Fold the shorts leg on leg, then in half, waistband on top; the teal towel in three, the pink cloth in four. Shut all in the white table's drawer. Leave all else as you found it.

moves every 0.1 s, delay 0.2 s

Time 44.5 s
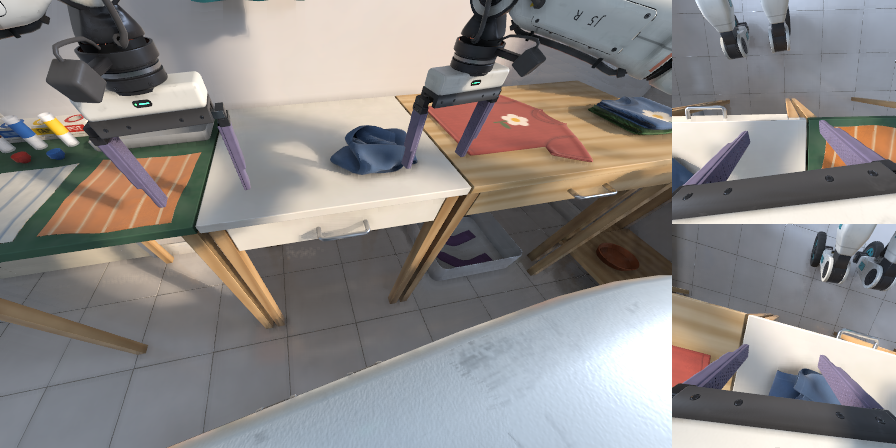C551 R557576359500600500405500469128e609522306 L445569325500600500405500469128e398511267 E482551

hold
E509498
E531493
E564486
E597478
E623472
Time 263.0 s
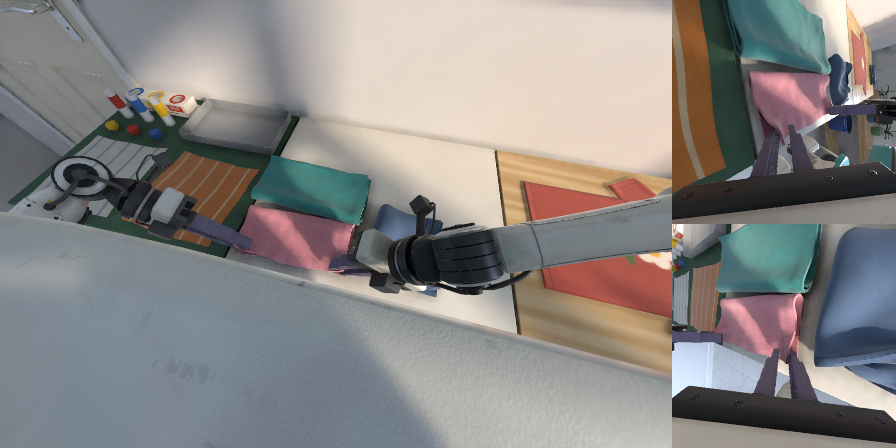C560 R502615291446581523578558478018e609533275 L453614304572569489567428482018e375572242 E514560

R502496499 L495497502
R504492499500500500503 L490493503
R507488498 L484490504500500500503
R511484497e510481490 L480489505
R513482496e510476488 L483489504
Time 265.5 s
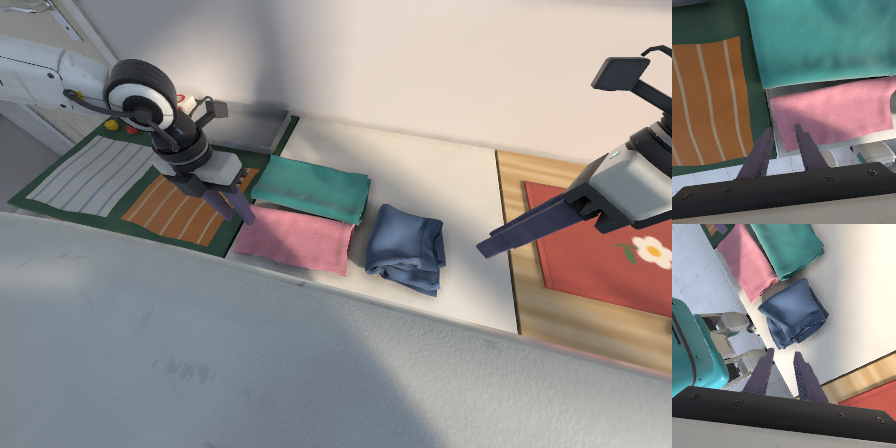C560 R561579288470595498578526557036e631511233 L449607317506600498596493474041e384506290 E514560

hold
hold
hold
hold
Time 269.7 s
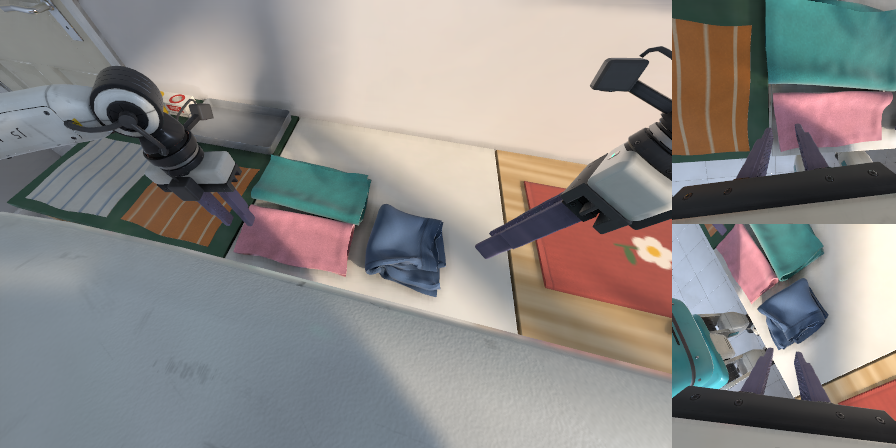C560 R561580288470595498578526557039e631511233 L449608315512599497599488489041e374537283 E514560

L501499501501501502500e501498504
L501499501501501501500e501496503
hold
hold
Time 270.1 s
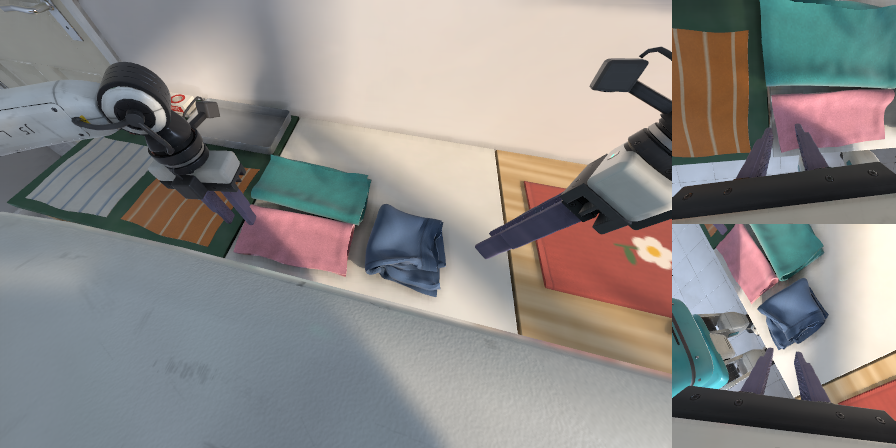C560 R561580288470595498578526557039e631511233 L450607316510600498599490486041e375537285 E514560

hold
L500508500
L500516500
L499518499499500500500
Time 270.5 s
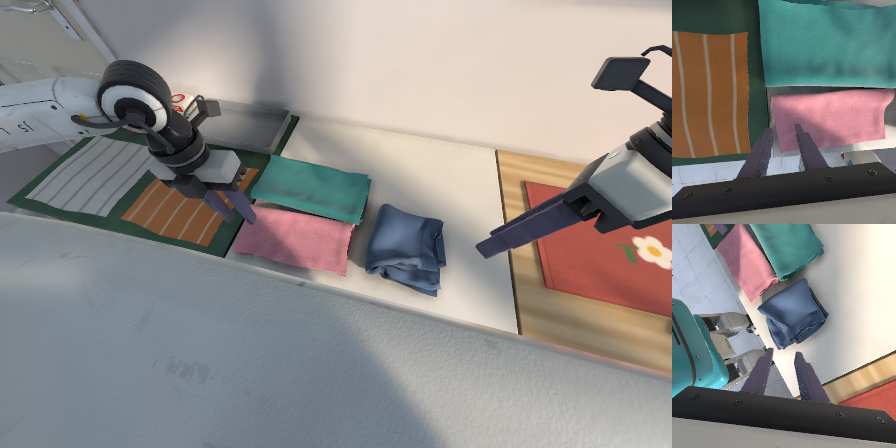C560 R561579288470595498578526557039e631511233 L450606316509600499598491485041e376536286 E514560

L500516500
L500514500
L500513500
L500511500
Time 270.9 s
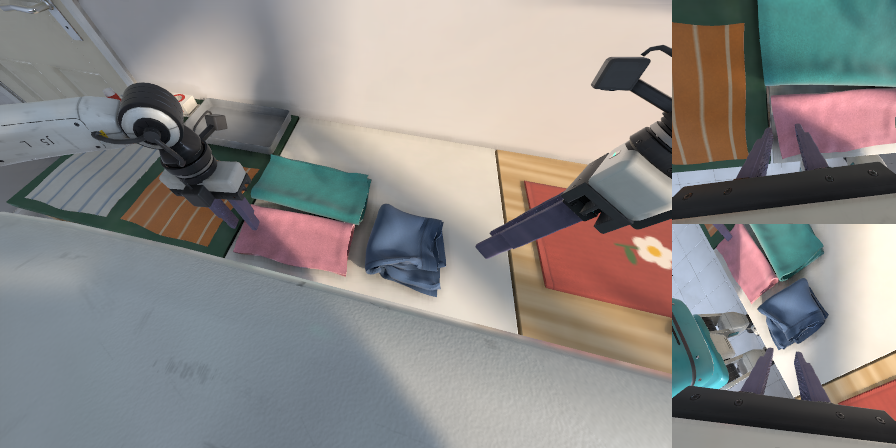C560 R561579288470595498578526557039e631511233 L450614316509600498599491485041e376538286 E514560

L500508500
L500504500
L500502500
L500502500500500500494
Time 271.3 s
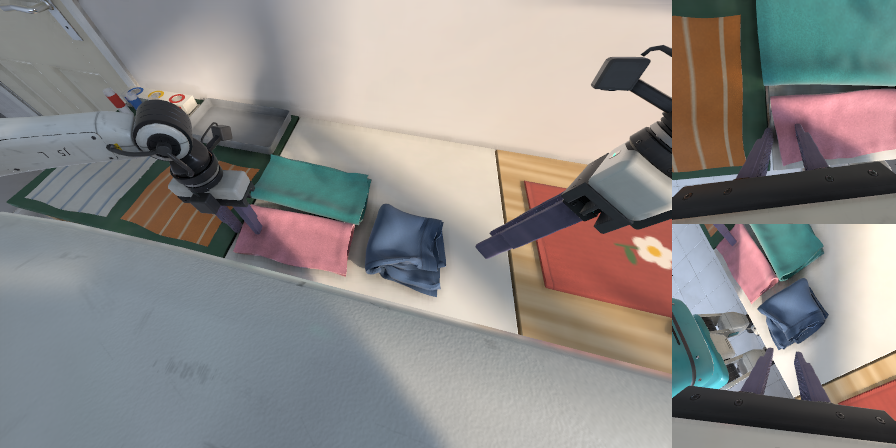C560 R561579288470595498578526557039e631511233 L450618316509600498598491485041e376539287 E514560

hold
hold
hold
L498502500500500501493
hold
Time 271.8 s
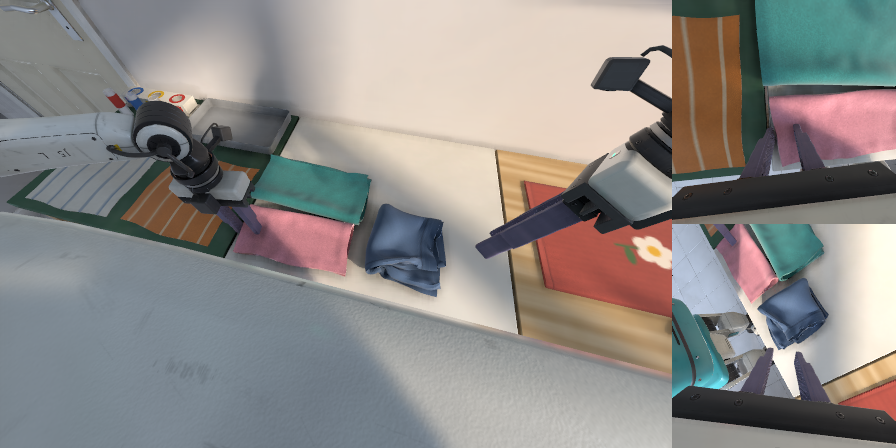C560 R561579288470595498578526557039e631511233 L450618316510600498598490485035e376539287 E514560

L498502500500500501494
hold
L499502500500500501492
hold
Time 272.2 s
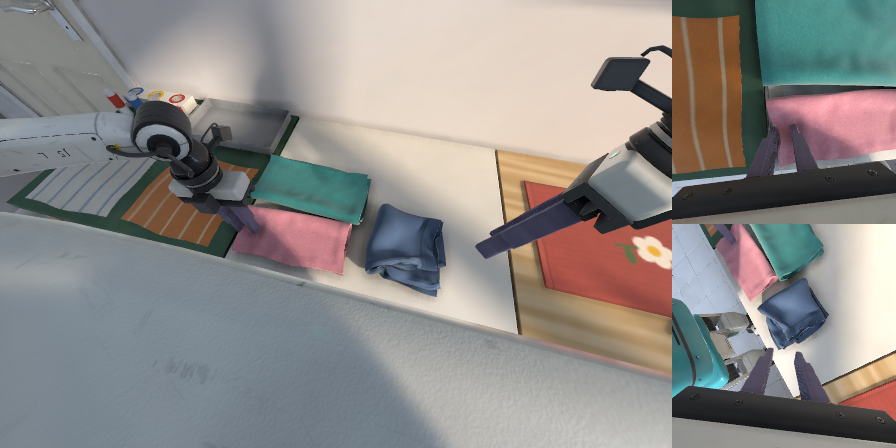C560 R561579288470595498578526557039e631511233 L450618316510600498598490485025e376539286 E514560

hold
L499503499499500500493
hold
L498503499500500501500
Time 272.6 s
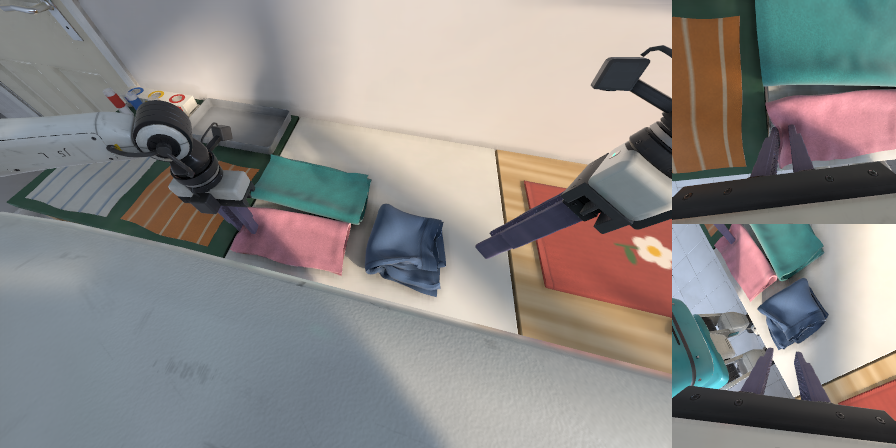C560 R561579288470595498578526557039e631511233 L450618316509600499598491485018e376539287 E514560

L498503499500500501495
hold
hold
hold
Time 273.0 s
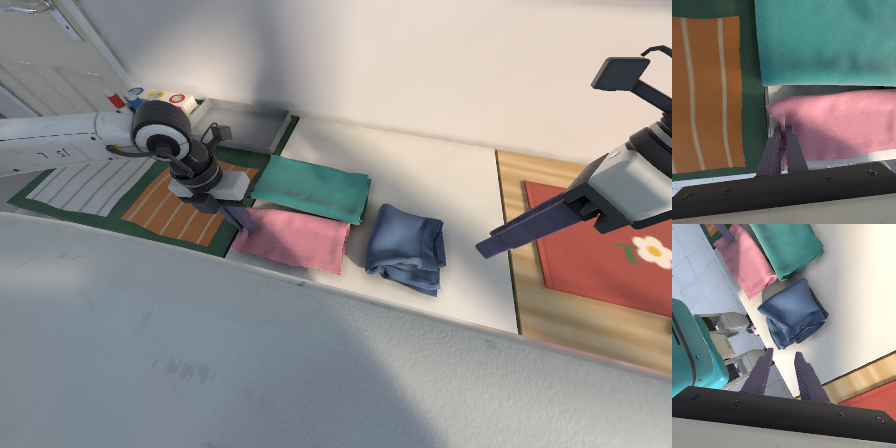C560 R561579288470595498578526557039e631511233 L450618316510600499598490485009e376539286 E514560

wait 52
L502497499
L506491498
L510487498
L512485498
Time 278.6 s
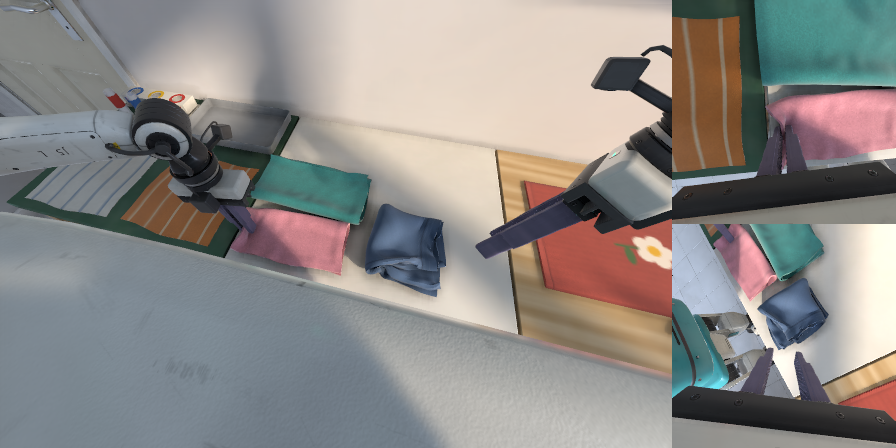C560 R561579288470595498578526557039e631511233 L451617316509600498598490485007e376539287 E514560

L513482497500500503500
L515480496501501504500
L518478496501501505500
L520477496500500505500e524493528
